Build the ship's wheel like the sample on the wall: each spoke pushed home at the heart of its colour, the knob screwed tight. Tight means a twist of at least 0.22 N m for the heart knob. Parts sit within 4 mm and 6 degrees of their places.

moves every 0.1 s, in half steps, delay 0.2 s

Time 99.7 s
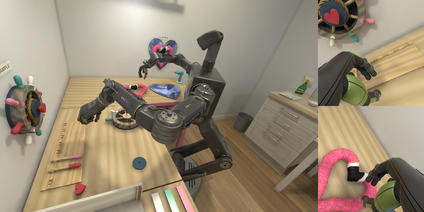C531 R482613556500600500422500563028t515526624i523569625m507569625r490541566l479539560e560572590 L436616390491598516588500547028t515475625i524432626m507432625r490460566l479461560e520570342

L492500441500436500500
R502498500 L492506441498436500500
L494512443498436498500
L495520447500436500500
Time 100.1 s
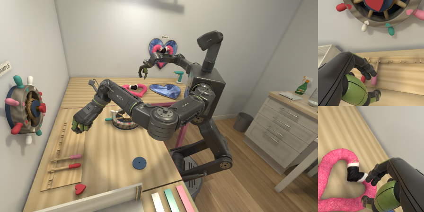C531 R482613556500600500422500563028t515526624i523569625m507569625r490541566l479539560e560573590 L434616377485598510555500584028t515475625i524432626m507432625r490460566l479461560e517570345

L495530453500436500500e466508533
L496542463500436500500e460510540
L498550478500436500500
L501552490500440500500
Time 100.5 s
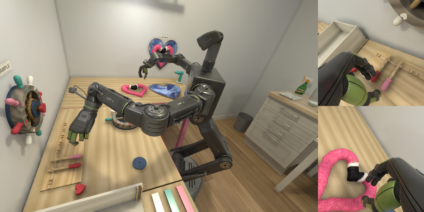C531 R482613556500600500422500563028t515526624i523569625m507569625r490541566l479539560e560572590 L432622365483598502509500600028t515475625i524432626m507432625r490460566l479461560e511572351

L500542496498450500500
L502530500498466500500
hold
L504500498500496502500
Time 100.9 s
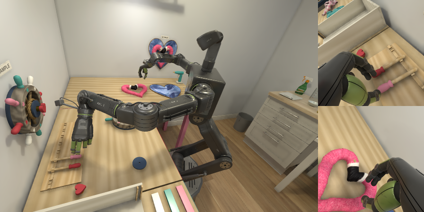C531 R482613556500600500422500563028t515526624i523569625m507569625r490541566l479539560e561572590 L432633363484599494468501595028t515475625i524432626m507432625r490460566l479461560e503577361

hold
L502498500
L498506500502502500500
L492520497502504498500
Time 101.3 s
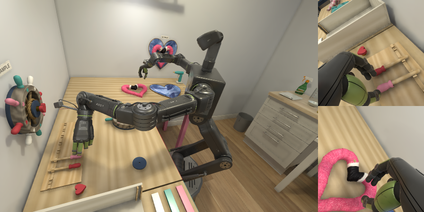C531 R482613556500600500422500563028t515526624i523569625m507569625r490541566l479539560e561572590 L432634363483598493464501593028t515475625i524432626m507432625r490460566l479461560e502578362

L490534495
L492542497500502500500
L498540498
L500526498
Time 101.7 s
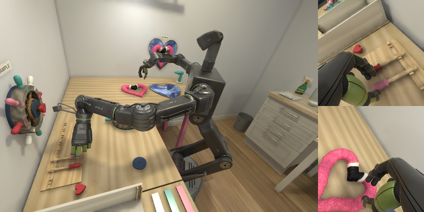C531 R482613556500600500422500563028t515526624i523569625m507569625r490541566l479539560e561572590 L430639362484599494466500594028t515475625i524432626m507432625r490460566l479461560e501580364

L502514500
L502504500
hold
Lm499500500
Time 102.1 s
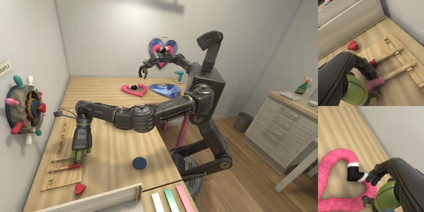C531 R482613556500600500422500563028t515526624i523569625m507569625r490541566l479539560e561572590 L430645362484599494466500594028t515475625i524432626m507432625r490460566l479461560e500583365

hold
Lt500494500i500505500m499505500
hold
Li500506500
Lt500495500i500506500m500504500
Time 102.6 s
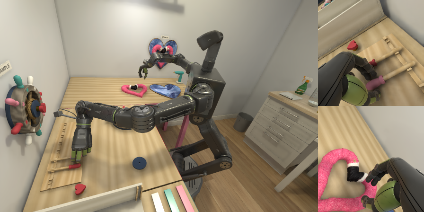C531 R482613556500600500422500563028t515526624i523569625m507569625r490541566l479539560e561572590 L430645362484599494466500594026t515474625i524432626m506432625r490460566l479461560e500583365

Lt500495500i500506500m500504500
Lt500500499i500501500
Lt500495499i500503499m500501500
Lt501488496i499505498m500503498r500499498l500499498
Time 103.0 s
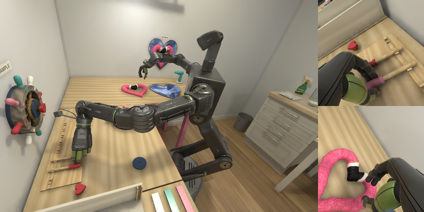C531 R482613556500600500422500563028t515526624i523569625m507569625r490541566l479539560e561572590 L430645362484599494466500594016t515469625i524439626m506437625r490460566l479461560e500583365

Lt502482494i499508497m500506497r500500497l500500497
Lt502482494i498509497m500507497
L502494500r500500497l501500497
L502484500i498510497m500508497r500500497
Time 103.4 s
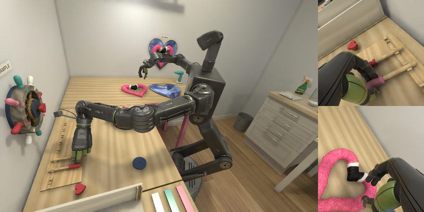C531 R482613556500600500422500563028t515526624i523569625m507569625r490541566l479539560e561572590 L430645362484599494466500594014t515467624i524439626m506438625r490460565l479461558e500583365

L502468500500508500500r500500497l501499498e505478488
L504448502500522500500r500500497l500500498
L507438507500538500500
L513444513500554500500r500500497l500500498
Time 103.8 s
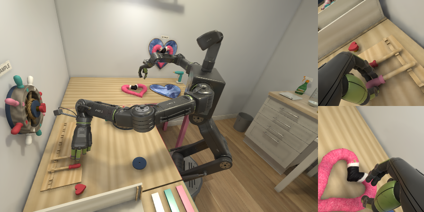C531 R482613556500600500422500563028t515526624i523569625m507569625r490541566l479539560e561572590 L430642362484599495468500595013t515467624i524439626m507438625r490460561l479460555e501581364

L516456520500564500500
L517464526500568500500
L521474532500568500500r499499499l500499499
L522480536502566500500e545486456
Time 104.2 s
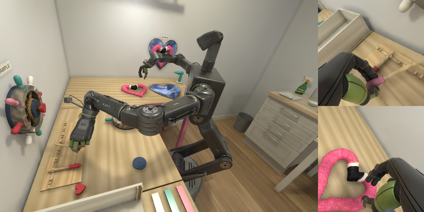C531 R482613556500600500422500563028t515526624i523569625m507569625r490541566l479539560e561572590 L432631365483599501506500600013t515467624i524439626m507438625r491460558l479460553e508575353

L522486538502566500500
L524492539500568500500r500499499l500499499
L526496539500568500500
L526496541500566500500
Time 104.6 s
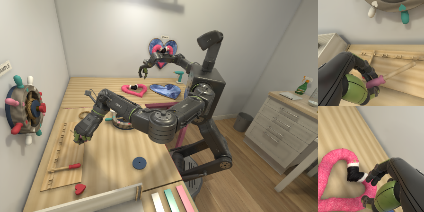C531 R482613556500600500422500563028t515526624i523569625m507569625r490541566l479539560e561572590 L437626375487599510560500580013t515467624i524439626m507438625r490459557l479459552e521573342

L524500541502566500500r500498499
L524504539502568500500
L522508538500568500500
L522514538500568500500
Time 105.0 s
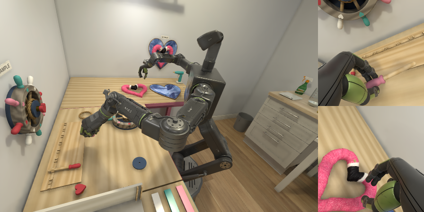C531 R482613556500600500422500563028t515526624i523569625m507569625r490541566l479539560e560572590 L442626383493599515588499547013t515467624i524439626m507438625r490458556l478459551e527573338

L520520536500568500500e511498493
L519526532500566500500e504500496
L517526528500562502500e496502502
L514524522500552502500
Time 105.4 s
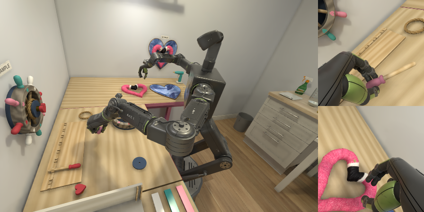C531 R482613556500600500422500563028t515526624i523569625m507569625r490541566l479539560e560572590 L447630391502599517600499496013t515467624i524439626m507438625r490457556l478459551e531574335

L509514513502536502500
L505508507500516500500
L504500502500504500500
hold
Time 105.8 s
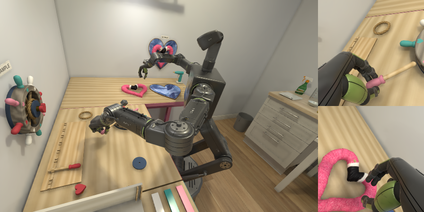C531 R482613556500600500422500563028t515526624i523569625m507569625r490541566l479539560e560572590 L450635396507599516591500459013t515467624i524439626m507438625r490457556l478459551e530575336

hold
L502514496502498498500
L503530494502496498500
L504532498502496498500
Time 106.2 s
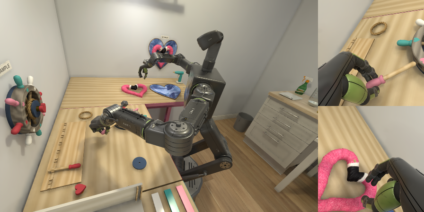C531 R482613556500600500422500563028t515526624i523569625m507569625r490541566l479539560e560572590 L450635396507599516591500458013t515467624i524439626m507438625r490457556l478459551e530575336

L507524509
L512512519
L515502526
L519498534
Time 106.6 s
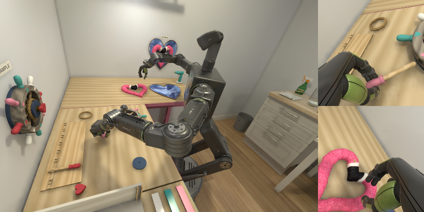C531 R482613556500600500422500563028t515526624i523569625m507569625r490541566l479539560e560572590 L450642396508598518592499460013t515467624i524439626m507438625r490457556l478459551e530576336

L522498542
L523498549
L523496549
L522496544
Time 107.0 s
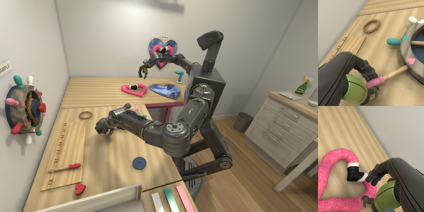C531 R482613556500600500422500563028t515526624i523569625m507569625r490541566l479539560e560572590 L455642405508598517592500460013t515467624i524439626m507438625r490457556l478459551e528577337

L518498536
L513498526
L510498517
L505498509
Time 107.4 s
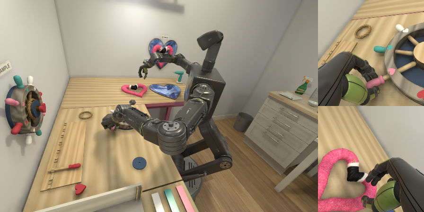C531 R482613556500600500422500563028t515526624i523569625m507569625r490541566l479539560e560572590 L458642413508598517592500460013t515467624i524439626m507438625r490457556l478459551e526578339

hold
hold
Lt502488496i499507497m499506498
Lt501496499i500503499m500502499
Lt500501500i500499500m500499500
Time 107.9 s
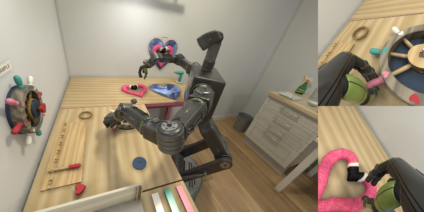C531 R482613556500600500422500563028t515526624i523569625m507569625r490541566l479539560e560572590 L459642415508598517592500460013t515467624i524439626m507438625r490457556l478459551e525578339

Lt500503500i500497500m500497500
Lt500504500i500495500m500495500
Lt500506500i500492500m500493500r500502504l500500503
Li500494500m500496500r500501504l500501503
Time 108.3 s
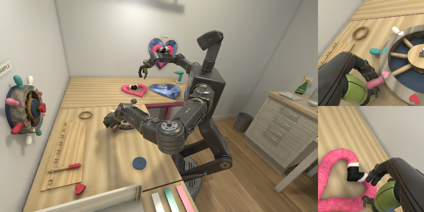C531 R482613556500600500422500563028t515526624i523569625m507569625r490541566l479539560e560572590 L459642415508598517592500460017t515469624i524438626m507437625r490457556l478459551e525578339

Lt500503500i500497500r500502507l501502506
L502496500l500501504
L502484498r500500504l500500503
L499466492500498500500r500500502l500500502e507482493
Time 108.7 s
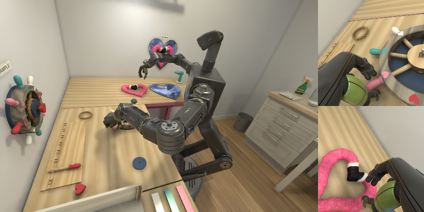C531 R482613556500600500422500563028t515526624i523569625m507569625r490541566l479539560e560572590 L459642416508598517592500460029t515475624i524431626m507431625r490459560l478460554e525578339

L496444481500486500500r500500502
L493432471500470500500
L488442457500454500500r500500502l500500501
L483462446500440500500
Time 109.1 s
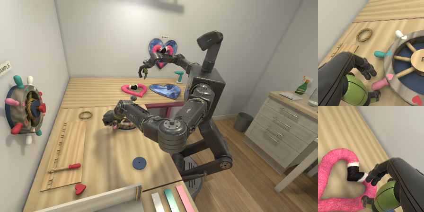C531 R482613556500600500422500563028t515526624i523569625m507569625r490541566l479539560e560573590 L459635414507598518593499464029t515475624i524431626m506431625r490459565l478460558e527575338

L480478438500434500500
L480488436500432500500l501501501
L480494436500432500500
L480496436498432500500
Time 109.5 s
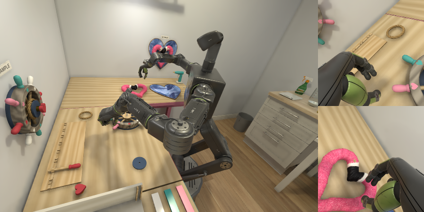C531 R482613556500600500422500563028t515526624i523569625m507569625r490541566l479539560e560573590 L454626400498598519599500512029t515475624i524431626m506431625r490459566l478460559e530574336

L480498436498432500500e481496510
L478500435498432500500e476496514
L478498435498432500500e472496515
L480500436498432500500e470498519
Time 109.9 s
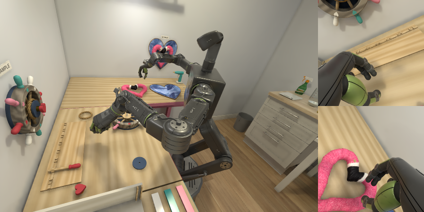C531 R482613556500600500422500563028t515526624i523569625m507569625r490541566l479539560e560572590 L449626386489598515580500560029t515475624i524431626m506431625r490459566l479461560e527573338

L480498436500432500500
L478500437500434500500
L478504437500434500500
L480508438498432500500
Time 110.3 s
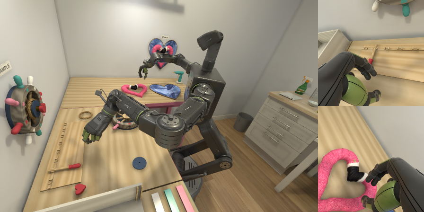C531 R482613556500600500422500563028t515526624i523569625m507569625r490541566l479539560e560572590 L444626373484598509546500589029t515475624i524431626m506431625r490459566l479461560e522573341

L482518440498432500500
L481526446500436500500e455510542
L484526456500444500500e462510540
L491522467500458500500e466512535
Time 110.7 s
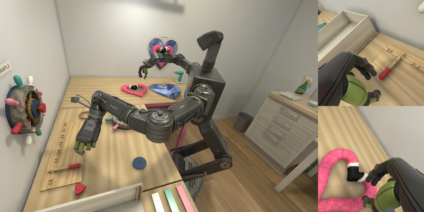C531 R482613556500600500422500563028t515526624i523569625m507569625r490541566l479539560e560572590 L439628359482598499496500600029t515475624i524431626m506431625r490459567l479461560e514575348

L498514482500476500500e482508520
hold
L502496500
hold
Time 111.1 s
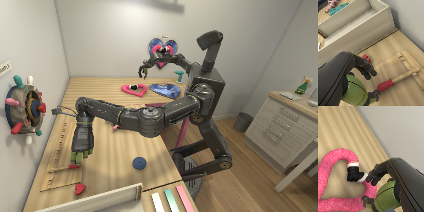C531 R482613556500600500422500563028t515526624i523569625m507569625r490541566l479539560e561572590 L437634352484599494465500594029t515475624i524431626m506431625r490459567l479461560e508577354

hold
hold
L500498500
hold
hold
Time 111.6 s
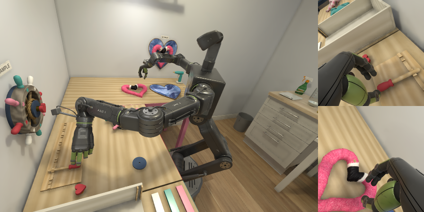C531 R482613556500600500422500563028t515526624i523569625m507569625r490541566l479539560e561572590 L437634352484598494464500593029t515475624i524431626m506431625r490459567l479461560e508577354

hold
L494512495500502500500
L489528493500504500500
L492540495500504500500
L496544498
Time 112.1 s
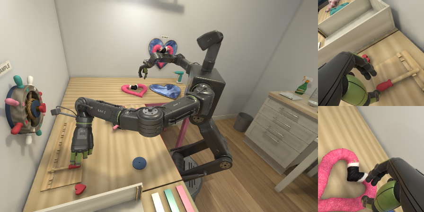C531 R482613556500600500422500563028t515526624i523569625m507569625r490541566l479539560e561572590 L436635351484598494465500594029t515475624i524431626m506431625r490459567l479461560e507577355

L500534498
L502518500
L502506500
L502500500
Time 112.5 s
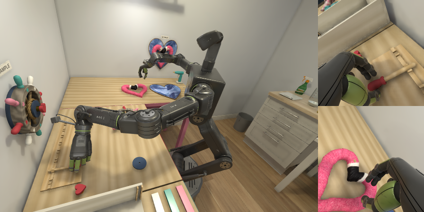C531 R482613556500600500422500563028t515526624i523569625m507569625r490541566l479539560e561572590 L434644350484599494467500594029t515475624i524431626m506431625r490459567l479461560e506582357

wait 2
Lt500495500i500506500m500504501
hold
Lt500495500i500506500m500504500
Lt500496500i500506500m500506500
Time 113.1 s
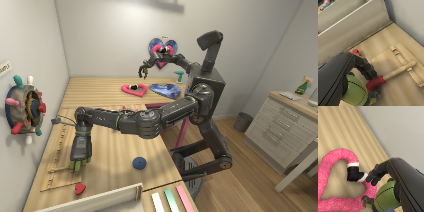C531 R482613556500600500422500563028t515526624i523569625m507569625r490541566l479539560e561572590 L434645350484598494467500594027t515474624i524432626m506432625r490459567l479461560e506582357

Lt500496500i500506500
Lt500496500i500506500m500505500
Lt500499499i499502499m500501499
Lt501492497i499505498m500503498r500500499l500500499
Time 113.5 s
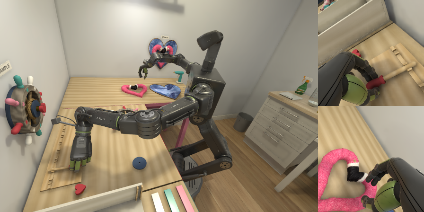C531 R482613556500600500422500563028t515526624i523569625m507569625r490541566l479539560e561572590 L434645350484598494467500594016t515470625i524439626m507438625r490459567l479461560e506582357

Lt501485495i498507497m499505497r500500497l500500497
Lt502481494i498509497m499507497l501500497
L502492500r500500497
L502484500t502483495i498510497r500500497l501499497
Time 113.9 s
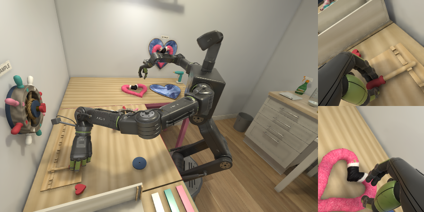C531 R482613556500600500422500563028t515526624i523569625m507569625r490541566l479539560e561572590 L434645350484598494467500594014t515469624i524440626m507439625r490459566l479461559e506582357

L502466500500504500500t502484495
L506448503504510502500r500500497
L519436510512524503500r500500497l500500498
L538430522520540504500e559466436
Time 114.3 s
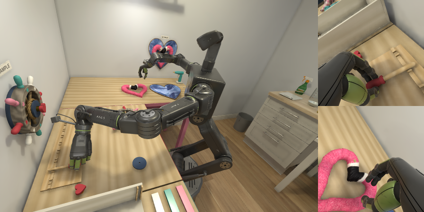C531 R482613556500600500422500563028t515526624i523569625m507569625r490541566l479539560e561572590 L434642350484598494468500595013t515468624i524440626m506439625r490459562l479460555e506581356

L555440536526552503500r500499497l500500498e576470429
L567462549530556501500e581482436
L575482556530558497500
L576492560529558495500r499499498l500499499
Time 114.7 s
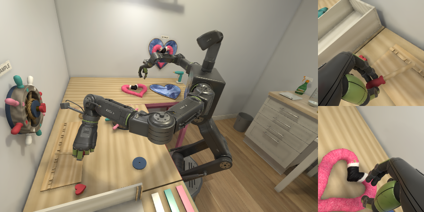C531 R482613556500600500422500563028t515526624i523569625m507569625r490541566l479539560e561572590 L441628356482598512495487599013t515468624i523440626m506439625r491459559l479460553e519574343

L576500562529558491500
L574500562528558487500
L576502564524560486500
L577502568517562488500r500499499l500499499
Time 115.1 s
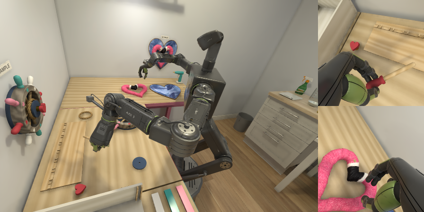C531 R482613556500600500422500563028t515526624i523569625m507569625r490541566l479539560e560572590 L460626371500591541539463584013t515468624i523440626m506439625r490458556l479459551e538573332

L579510568511562491500
L579524568505562494500
L568536561502558498500
L551542548502548500500
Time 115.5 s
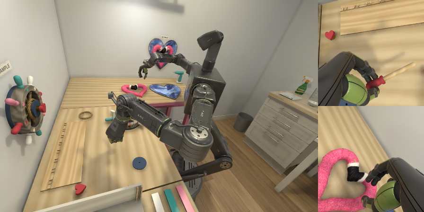C531 R482613556500600500422500563028t515526624i523569625m507569625r490541566l479539560e560572590 L476627384524586545565451558013t515468624i523440626m506439625r490457556l478458551e543573331

L533534528500532500500
L515516512500514500500
hold
hold
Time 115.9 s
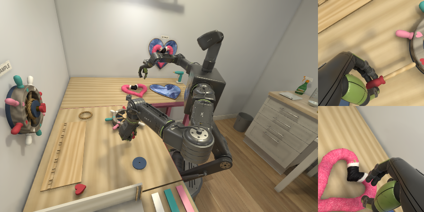C531 R482613556500600500422500563028t515526624i523569625m507569625r490541566l479539560e560572590 L488635394539586534581451531013t515468624i523440626m506439625r490457556l478458551e543574330

hold
L502512496502498500500
L503528494504496500500
L502532500504496502500
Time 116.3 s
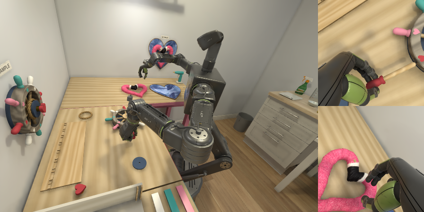C531 R482613556500600500422500563028t515526624i523569625m507569625r490541566l479539560e560572590 L488636394539585534581450530013t515468624i523440626m506439625r490457556l478458551e543574330

L497524508504498502500
L494512517
L491502527
L488498537
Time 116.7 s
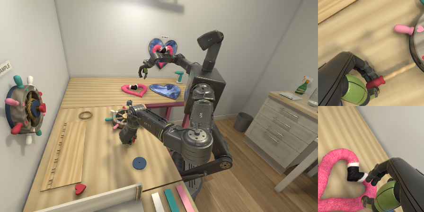C531 R482613556500600500422500563028t515526624i523569625m507569625r490541566l479539560e560572590 L488642395538585537581450530013t515468624i523440626m506439625r490457556l478458551e544575330

L485498545t501484495i499510496m500506498e456500516
L485498549e449504525
L483496550e451510525
L485498545e457510524
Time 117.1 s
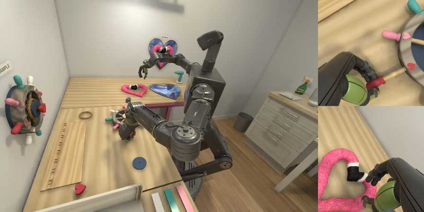C531 R482613556500600500422500563028t515526624i523569625m507569625r490541566l479539560e560572590 L485642404538585537581450530013t514468624i524440626m506439625r490457556l478458551e536576333

L488498537e464504522
L493498527
L496498518
L499498510
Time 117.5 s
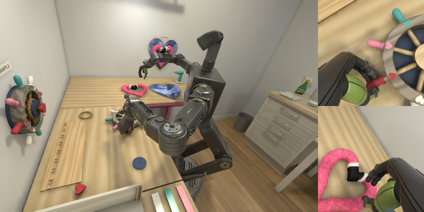C531 R482613556500600500422500563028t515526624i523569625m507569625r490541566l479539560e560572590 L481642413538585537581450530013t514468624i524441625m506439625r490457556l478458551e527578338

hold
hold
Lt501492498i499505499m500503499
Lt501500500i500501500m500501500
Lt500502500i500498500m500498500
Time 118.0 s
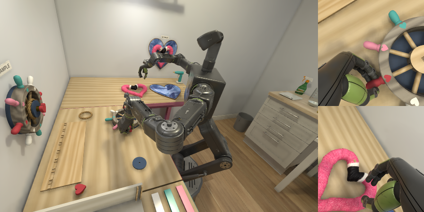C531 R482613556500600500422500563028t515526624i523569625m507569625r490541566l479539560e560572590 L481642414538585537581450531013t514468624i524441625m506439625r490457556l478458551e524578340

Lt500504500i500496500m500496500
L502498500t500510500i501487500m500489500r500501502l500501501
Lt501522500i499476499m500478500r500502506l501502505
Lt501531500i499468499m500472500r500502506l500501504
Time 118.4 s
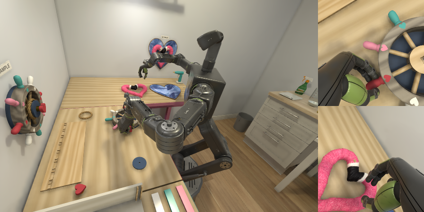C531 R482613556500600500422500563028t515526624i523569625m507569625r490541566l479539560e560572590 L481642415538585537581450530018t514470624i525439626m506437625r490457556l478458551e524578340

Lt501530500i499470500m500467500r500503504l501502504
Lr500500505l500501504
Lt500511498i500487498m500477499r500500504l501501504
Lt500505499i500487496m500478498
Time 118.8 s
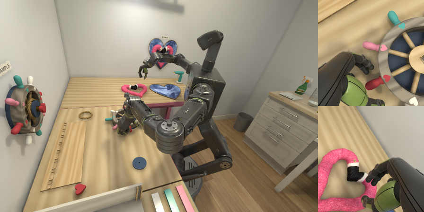C531 R482613556500600500422500563028t515526624i523569625m507569625r490541566l479539560e560572590 L481642415538585537581450530073t515500625i524410626m506413625r490460561l478460555e524578340

Li499488496m500477497
Li500488496m500474497r500500501l500500501
Li500490496m500474496
Lm500473496
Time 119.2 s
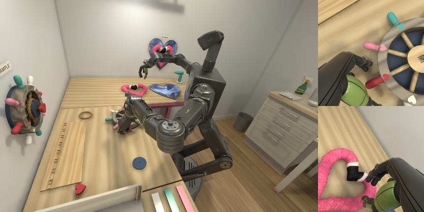C531 R483613556500600500422500563028t515526624i523569625m507569625r490541566l479539560e560572590 L481641415537585537582451530095t515511623i524398626m506406625r490460565l479461559e524578340

Lm499471495
L495506493i500502501m499470494
L491494489i500504501m499469493
L487470487i500504502m499470493
